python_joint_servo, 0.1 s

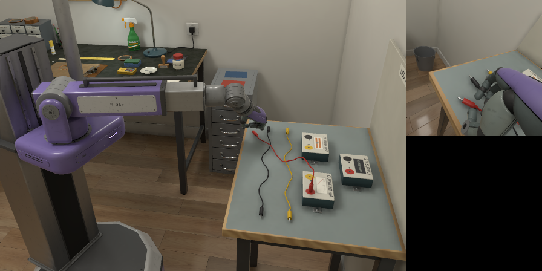R joints -29 90 107 29 -63 -22, 571 417 42, -26 16 -95, 64 77 -4, 5, tips 18 31 104, 18 65 104, 6 36 87, -8 31 79, -18 32 70. Torso joints 586. Base. Camera 1061 -757 800, -44 73 -53, 87 50 -3
arm.servo_j([-0.511, 1.567, 0.107, 0.506, -1.107, -0.383])
arm.gripper.move(0.005)
arm.move_thumb(0.018, 0.031, 0.104)
arm.move_index(0.018, 0.065, 0.104)
arm.move_middle(0.006, 0.036, 0.087)
arm.move_ring(-0.008, 0.031, 0.079)
arm.move_little(-0.018, 0.032, 0.070)
torso.move(0.586)
base.move(0.000, 0.000, 0.000)

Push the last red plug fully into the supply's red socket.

arm.servo_j([-0.521, 1.541, 0.119, 0.504, -1.075, -0.379])
arm.move_thumb(0.018, 0.030, 0.104)
arm.move_index(0.018, 0.064, 0.104)
arm.move_ring(-0.009, 0.031, 0.078)
arm.move_little(-0.017, 0.032, 0.070)
